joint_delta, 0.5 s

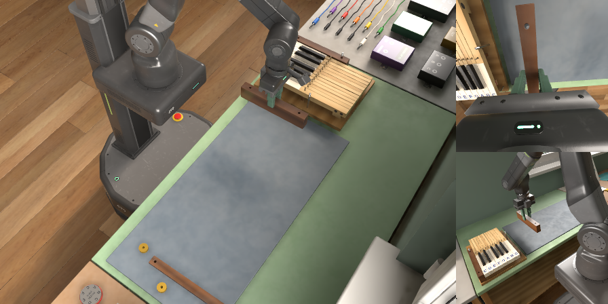R joints -18 29 101 0 50 17, 473 62 152, 0 -1 -100, 1 -100 1, 26. Torso joints 405. Base. Camera 918 -766 1258, -33 45 -83, 81 59 -1

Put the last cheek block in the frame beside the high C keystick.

R348505490505505648475 B500500500
